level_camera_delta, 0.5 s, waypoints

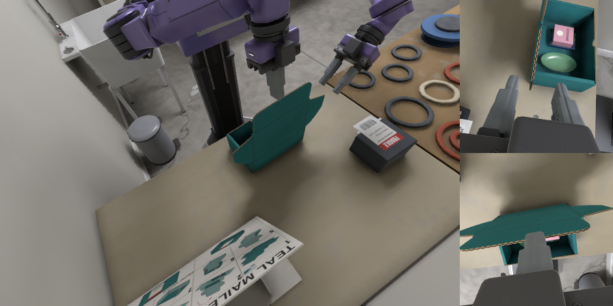R 52 347 384, 9 99 -15, -84 0 -55, 0. L 219 452 502, -62 67 -41, -55 0 84, 40. Base. Camera 653, -13 83 55, 99 15 0

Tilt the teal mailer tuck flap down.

R488523520499500499500 L500500500500500500499 B500500499
